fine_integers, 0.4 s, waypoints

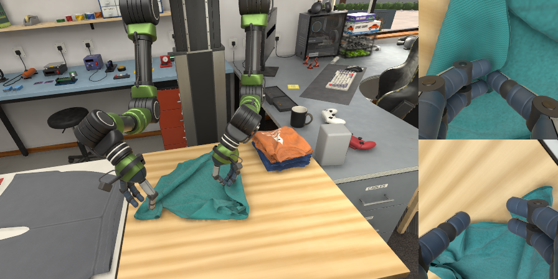R 642 -262 134, 9 11 -99, -64 -76 -14, 35, tips 0 -27 145, 12 26 146, -12 26 146. L 517 -8 46, 1 -3 -100, 25 -97 3, 0, tips 0 7 147, 12 -6 147, -12 -6 147. Base. Camera 1134 -121 632, -83 9 -55, 15 99 -7
64188,-26218,13436,-28245,10352,-744,3548,0,-2658,14525,1151,2587,14624,-1151,2613,14623,51744,-766,4551,30885,3952,101,0,0,687,14652,1151,-614,14718,-1152,-641,14750,0,0,0

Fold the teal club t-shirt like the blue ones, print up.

64144,-26160,13459,-28263,10534,-771,3557,0,-2722,14513,1152,2633,14625,-1152,2698,14617,51420,2322,8551,30908,3963,137,0,0,-823,13934,1151,409,14251,-1151,577,14199,-11,11,4
